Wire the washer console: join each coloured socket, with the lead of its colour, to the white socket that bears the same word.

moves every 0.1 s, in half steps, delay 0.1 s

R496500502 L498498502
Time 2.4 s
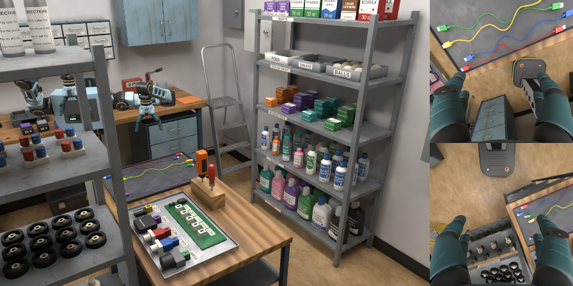C524 R324638659500600500599500515112t519434631i519566631m481566631r481434631e255602689 L407674690500600500401500484112t519566631i519434631m481434631r481566631e425652756

R496494502 L498494502
R496480502e504484500 L498480502e500482500
R498462502e504466500 L496462502e500464500
R498446502e504452500 L496446502e500448498
R498440504e506450500 L496438502e500442498
R496440502e506450500 L498440502e500442498
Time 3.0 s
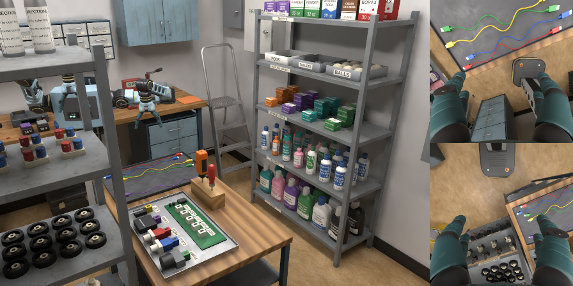C524 R324633659500600500599500515112t519434631i519566631m481566631r481434631e256597689 L407668690500600500401500485112t519566631i519434631m481434631r481566631e425647755

R498446502e504450500 L498444502e500446500
R498450502e502450500 L498448502e500448500
R498458502e500450498 L498456502e500454502
R496472502e498462496 L498472502e500468502
R496488502e498482498
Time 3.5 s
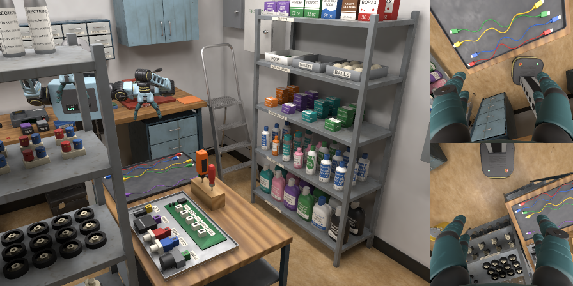C524 R324621659500600500599500516112t519434631i519566631m481566631r481434631e256585689 L407657690500600500401500485112t519566631i519434631m481434631r481566631e425635755

hold
hold
hold
hold
hold
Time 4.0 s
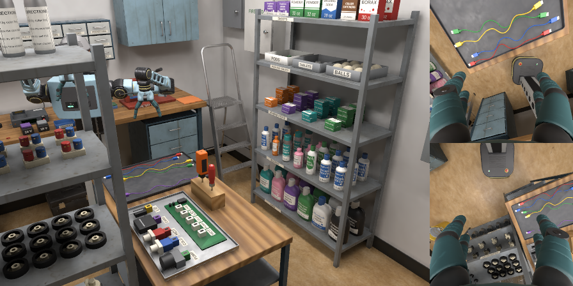C524 R324619659500600500599500516112t519434631i519566631m481566631r481434631e255583689 L407655690500600500401500484112t519566631i519434631m481434631r481566631e425633756

hold
R500500498498498496500
R506500492494496492500
R512500484488492486500
R516500478484490482500e486492504
R522498472478486476500e480490506
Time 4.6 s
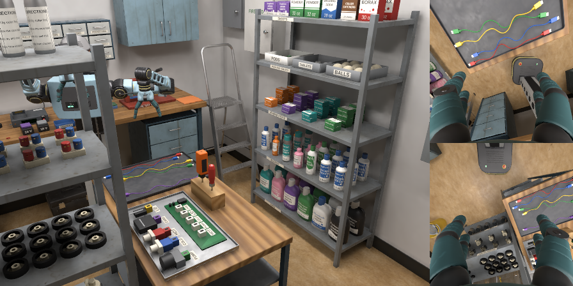C524 R326619657505600496598495519112t519434631i519566631m481566631r481434631e254583688 L407655690500600500401500485112t519566631i519434631m481434631r481566631e425633756

R526492464474482470500e474488508
R532486458468478466500e468490506
R536480454462474462500e464488506
R538472454456470460500e458488508
R540460456450466456500e452488510
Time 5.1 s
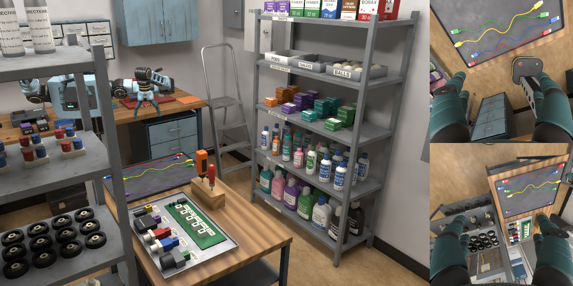C524 R334617647531592477590479537112t519434631i519566631m481566631r481434631e248580690 L407655690500600500401500484112t519566631i519434631m481434631r481566631e425633756

R538446462444462454500e448490514
R536434470438460452500e444490516
R532422482432456450500e440492516
R526412498426454448500e438494516
R518402510422454446500e438498514
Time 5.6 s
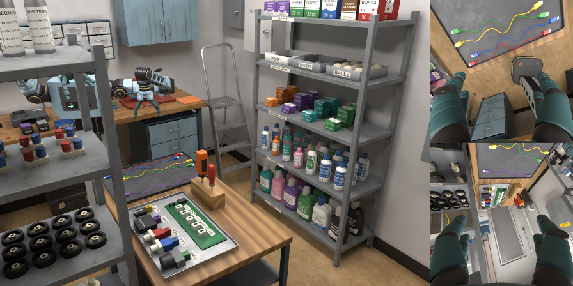C524 R343605639565563459568475569112t519434631i519566631m481566631r481434631e237578693 L407654690500600500401500485112t519566631i519434631m481434631r481566631e425633756

R512392522430460438500e444506506
R508398534454466434500e456514494
R508416550484462438500e468518486
R506442568506454450500
R502470588518442466500e480522478
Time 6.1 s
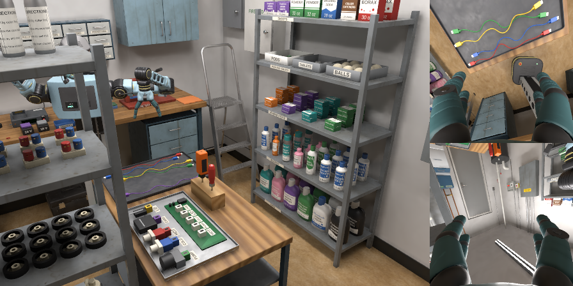C524 R348581645595504469531485594112t519434631i519566631m481566631r481434631e225579693 L407654690500600500401500485112t519566631i519434631m481434631r481566631e425633756

R494500602524436484500e480526476
R484532610528432502500e480526476
R470566608532432524500e482524480 L496498502
R456596598532438544500e484524480
R442620582532448564500e486524482
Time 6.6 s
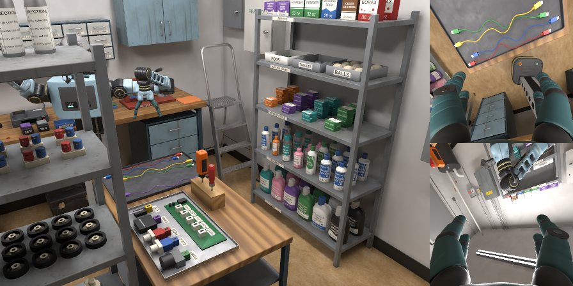C524 R345586669599502517485463592112t519434631i519566631m481566631r481434631e220584689 L407655690500600500401500484112t519566631i519434631m481434631r481566631e425633756

R430638560528462580500e488522484
R418648536524476590500e488520484
R406650510518494598500e490520486
R396644484512510600500e490518486
R392634464504524598500e490518488
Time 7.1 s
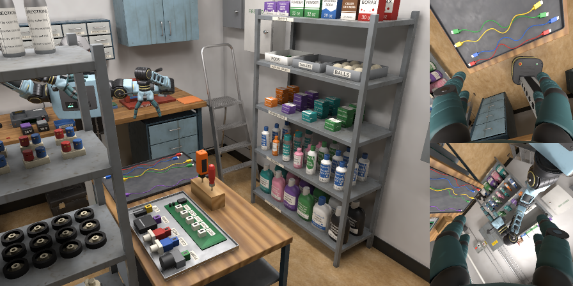C524 R328618679575552541499439579112t519434631i519566631m481566631r481434631e216590686 L407655690500600500401500485112t519566631i519434631m481434631r481566631e425633756

R390618446498536592500e492516488
R390600436492546586500e492516490
R394582430486552578500e494514492
R400564428480554568500e494512494
R408548430478552558500e496510494
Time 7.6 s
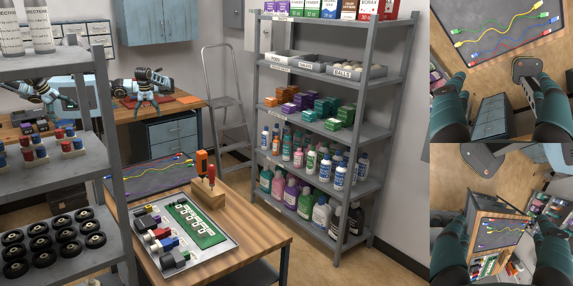C524 R304643665537591522558460571112t519434631i519566631m481566631r481434631e213594683 L407655690500600500401500485112t519566631i519434631m481434631r481566631e425633756

R418534434476550548500e496510496
R430522442476546538500e496508496
R442514452478540530500e498508496
R454508464482532522500e498504496
R466504474486522516500e500504498
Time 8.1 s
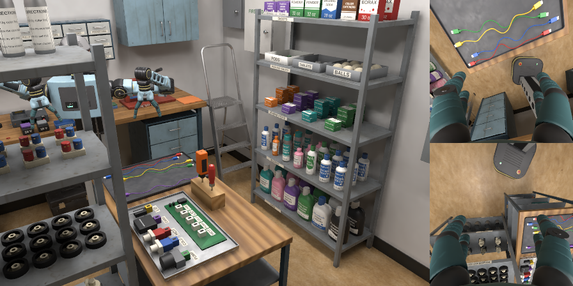C524 R287650651509600498587493548112t519434631i519566631m481566631r481434631e211596682 L407655690500600500401500485112t519566631i519434631m481434631r481566631e425633756

R480502486490514508500
R490500494496506504500
hold
hold
hold
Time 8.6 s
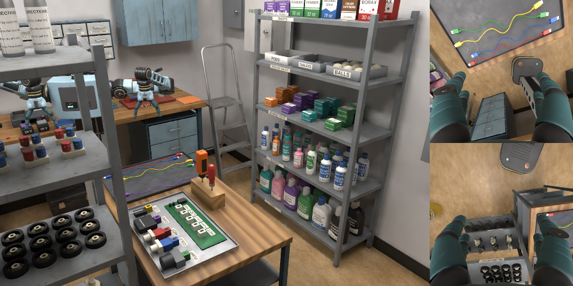C524 R284650648504600493591500542112t519434631i519566631m481566631r481434631e211597682 L407655690500600500401500485112t519566631i519434631m481434631r481566631e425633756

hold
hold
R496498504
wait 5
L498500500498496502500
L496504498498492506500
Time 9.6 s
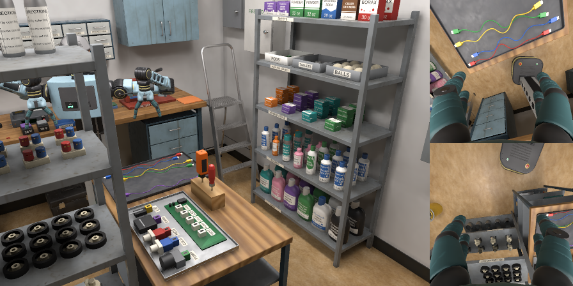C524 R283650649504600492591500542112t519434631i519566631m481566631r481434631e211597682 L407655690500600500401500485112t519566631i519434631m481434631r481566631e425633756

L494508496496484510500
L492512492496478516500
Re502500498 L488516488496474520500e500524500
L484520482496470526500e498532494
L476522474496466530500e498538490
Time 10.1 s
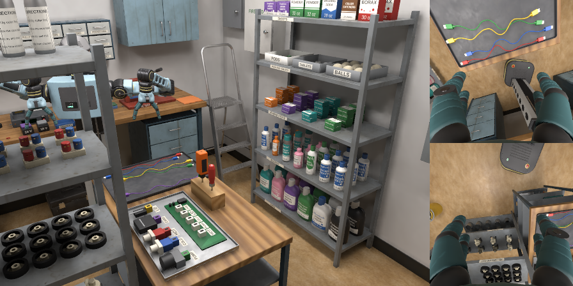C524 R283650649504600492591500542112t519434631i519566631m481566631r481434631e211597682 L406657688491600497404491472112t519566631i519434631m481434631r481566631e425636756

L466522466496464534500e498538486
L456522458498464538500e496544476
L444518450502464540500e494546462
L432512442504464542500e492542452
L416506434508466542500e490538440
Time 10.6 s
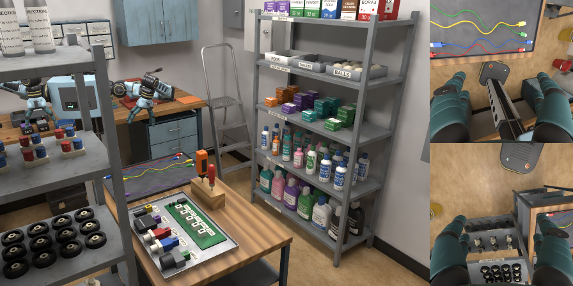C524 R283650649504600492591500542112t519434631i519566631m481566631r481434631e211597682 L398662679466594490422466448112t519566631i519434631m481434631r481566631e425645752

L402498428512468542500e488530430
L386488428518470540500e484522418
L374480428524470538500e480508410
L364470434530472532500e478490406
L362466442534472526500e474476404
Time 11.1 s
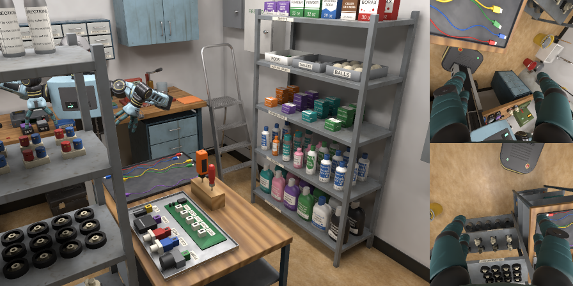C524 R283650648503600492591500542112t519434631i519566631m481566631r481434631e211597682 L379662665444582489447454429112t519566631i519434631m481434631r481566631e422651736

L364464452536474516500e472460408
L370466460536472508500e468446412
L382470468536472500500e466434420
L396476474534470492500e466424432
Re502502498 L414480478530468488500e466418444
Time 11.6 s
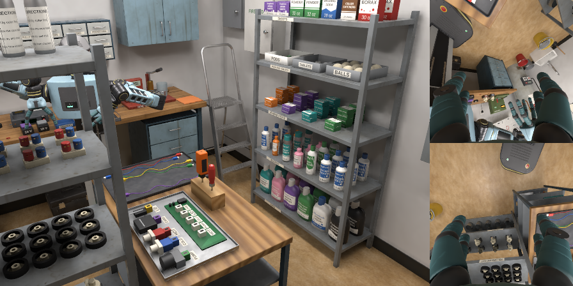C524 R283650648504600492591500542112t519434631i519566631m481566631r481434631e211597682 L346654651434575498472473408112t519566631i519434631m481434631r481566631e415642715

L430484480526466484500e464416454
L448488482520464482500e466420466
L464492480516464482500e470424478
L476494482512466482500e472432486
L488494484508470484500e476442492
